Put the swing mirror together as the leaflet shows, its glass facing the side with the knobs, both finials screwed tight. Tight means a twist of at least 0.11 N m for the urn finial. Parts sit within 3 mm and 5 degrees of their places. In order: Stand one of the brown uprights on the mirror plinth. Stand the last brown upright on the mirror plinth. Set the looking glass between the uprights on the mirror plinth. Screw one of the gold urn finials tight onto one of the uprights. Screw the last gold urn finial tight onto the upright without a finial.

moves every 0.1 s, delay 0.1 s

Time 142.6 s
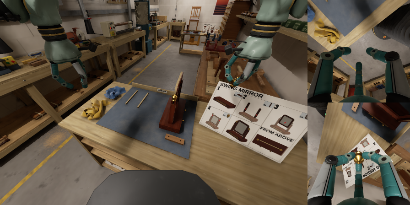C542 R582555343500600500536500593021t500482646i516509646m483510646e616506281 L429556339500600500587500451044t500530646i526485647m474485647e389510282 E500541

B500500573
B500500576
B500500577
B500500574
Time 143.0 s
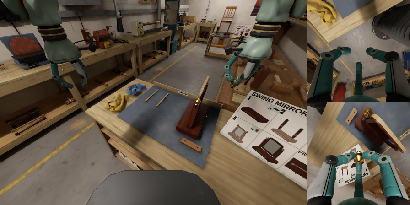C542 R582555343501600500536500593021t500482646i516509646m483510646e618506278 L430556339500600500587500451044t500530646i526485647m474485647e391510285 E500541

B500499568
B500499559
B500500547
Ri483490490 B500500533
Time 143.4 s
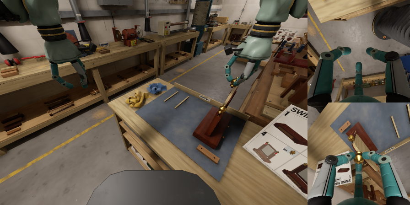C542 R582555343501600500536500593021t500482646i516509646m483510646e616506281 L430556339500600500587500451044t500530646i526485647m474485647e389510282 E500541

B500500517
R501499498501500501500
hold
hold
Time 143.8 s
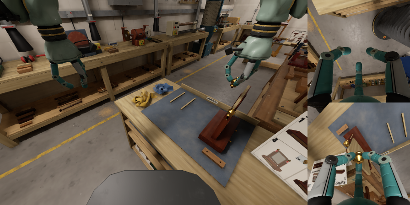C542 R582555343500600500536500593021t500482646i516509646m483510646e617506281 L430556339500600500587500451044t500530646i526485647m474485647e389510282 E500541

hold
hold
R500498499500501500500 L500499498t500502500i501499500m499499500
R506498501500505500500 L506497498501500499500t500510500i508495500m492495500
R514498505500510500500 L516495497501501498500t500515500i513493500m488492500
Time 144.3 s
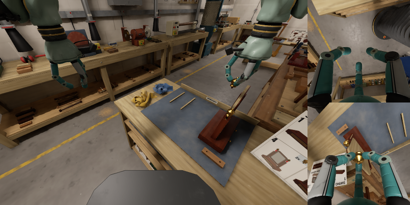C542 R583555343500600501536499593021t500482646i516509646m483510646e617506281 L430556339500600500587500451046t500531646i527484647m473485647e389510283 E500541

R527497511500519500500 L530492495502502496500i511494500
R540497517500528500500 L544490493503503494500
R551496522500536500500 L555487491504504493500m497499500
R557495525500541500500 L562485490505504492500
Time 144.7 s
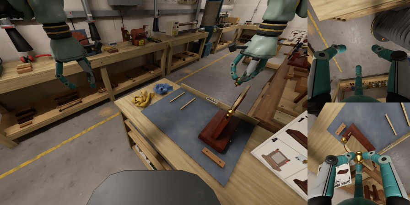C542 R592554347500600500558500581021t500482646i516509646m483510646e617507282 L441554338505600503586497449073t500545646i538478647m462478647e393509286 E500541

R558494526500542500500e490511521 L566484490505504491500
R556495524500541499500 L567484489505504490500
R547496520500535499500 L566485490505505490500
R537496516500528499500 L565485490506505491500
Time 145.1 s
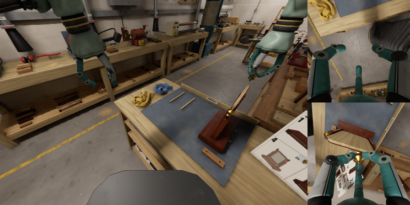C542 R612553357499600500590501544021t500482646i516509646m483510646e613510289 L464549336515599508583492444074t500545646i539478647m461478647e400508292 E500541

R523497509501518499500 L565485489506505491500
R511498504501509499500e491509514 L565484489506504491500
Re497508508 L566484489506504490500
L566484489506504491500
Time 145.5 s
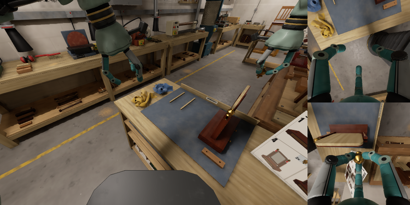C542 R620553361500600500597500524021t500482646i516509646m483510646e610512292 L485544333524596514579489440074t500545646i539478647m461478647e409506296 E500541

R499499498 L566485490506504491500
L565485490506504491500
L565485490507504491500
R498499498 L565485490507505491500
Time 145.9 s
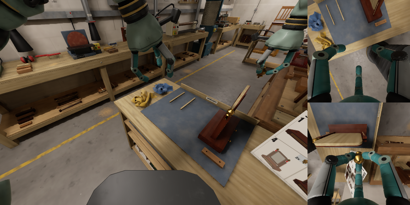C542 R621553361500600500597500524021t500482646i516509646m483510646e610513293 L511539330536591520574485434074t500545646i539478647m461478647e426504302 E500541

L565485490507505491500
R498499497 L565485490507504491500
L564487491507504491500
R498499498500501500500 L563491493507503491500
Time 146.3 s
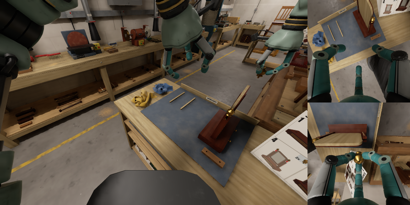C542 R620553361500600500597500524021t500482646i516509646m483510646e610513293 L535534328545586525569484429074t500545646i539478647m461478647e443502304 E500541

R498499498 L559502499507503492500
L556514505506503493500
R498500498 L551527512506503493500
L548536516506503493500
